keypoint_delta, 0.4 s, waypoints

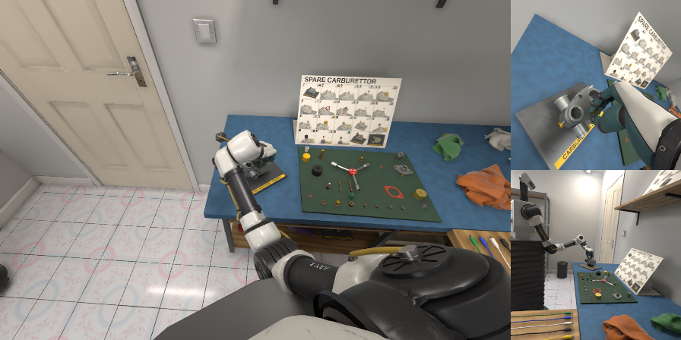R 18 590 530, 2 100 4, 50 -5 86, 0, tips 13 41 123, 24 53 125, 6 58 125, -10 43 56, -22 42 51. Base. Head -26 49. Camera 694, 0 76 65, 100 -1 0

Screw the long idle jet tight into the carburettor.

R502501501496500490506499507t500495500i500505500m500506500r500500500l500500500 E501500
